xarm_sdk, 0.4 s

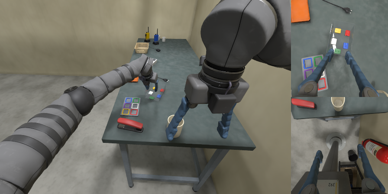R 327 -94 313, 0 0 -100, 17 -99 0, 124. L 802 57 113, 48 -13 -86, -27 -96 0, 42. Camera 105 11 598, 77 10 -63, 13 -99 0
right.set_servo_cartesian([327.0, -94.2, 313.2, 179.9, 0.0, 9.7])
right.set_gripper_position(850)
left.set_servo_cartesian([801.8, 57.2, 112.6, 180.0, -30.1, -15.4])
left.set_gripper_position(285)

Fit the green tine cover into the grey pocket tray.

right.set_servo_cartesian([327.0, -94.0, 313.2, 180.0, 0.0, 9.7])
left.set_servo_cartesian([809.5, 50.5, 112.0, 180.2, -31.6, -16.3])
